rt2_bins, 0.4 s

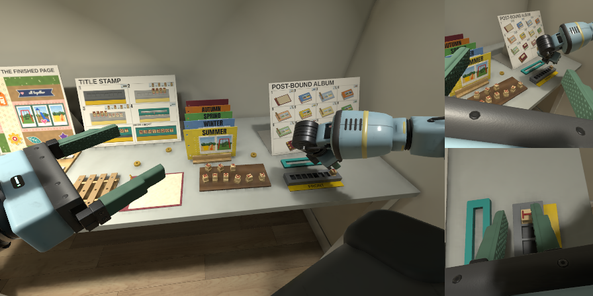R 417 -600 879, -18 -72 -67, -97 25 -1, 29. L 419 -11 1161, 38 -92 -7, -92 -37 -9, 110. Base. Camera 187 -39 1328, 68 -35 -64, -46 -89 0

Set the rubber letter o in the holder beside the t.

0 159 183 132 136 125 182 188 128 128 128 128 128 128 0 128 128 128
